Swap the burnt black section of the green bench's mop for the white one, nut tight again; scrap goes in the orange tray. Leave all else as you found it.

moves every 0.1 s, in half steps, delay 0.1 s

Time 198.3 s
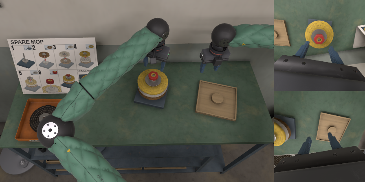C558 R581704406500600500599500515056e704641376 L517694404500600500408500538066e433668314

L500438498
L498468498
hold
hold
hold
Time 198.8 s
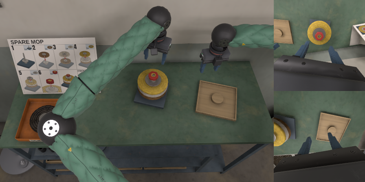C558 R581704406500600500599500515056e704641376 L517684404500600500408500538066e436663315

hold
hold
hold
L501496496
hold
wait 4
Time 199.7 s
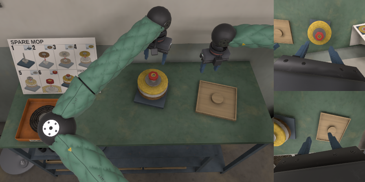C558 R581704406500600500599500515056e704641376 L518684404500600500408500538066e436663315

hold
hold
hold
hold
hold
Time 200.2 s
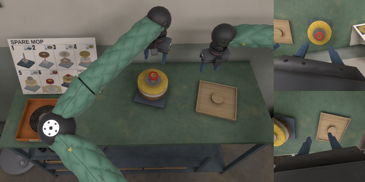C558 R581704406500600500599500515056e704641376 L518684404500600500408500538066e436663315

done
